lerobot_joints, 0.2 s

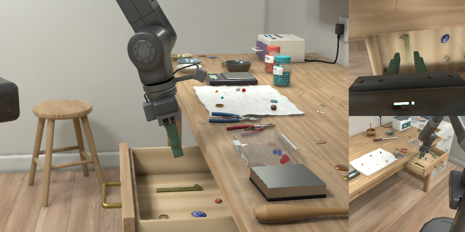R joints -47 60 90 11 17 -23, 459 354 766, 12 21 -97, 86 -50 0, 32. Torso joints 488. Camera 1392 -339 1154, -78 57 -26, 59 81 0
{"j1.pos": -47.1, "j2.pos": 60.1, "j3.pos": 89.5, "j4.pos": 11.2, "j5.pos": 16.8, "j6.pos": -23.0, "grip.pos": 29, "t1.pos": 488.1}

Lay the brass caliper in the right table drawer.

{"j1.pos": -47.0, "j2.pos": 56.2, "j3.pos": 90.4, "j4.pos": 9.5, "j5.pos": 19.9, "j6.pos": -21.3, "grip.pos": 29, "t1.pos": 488.1}
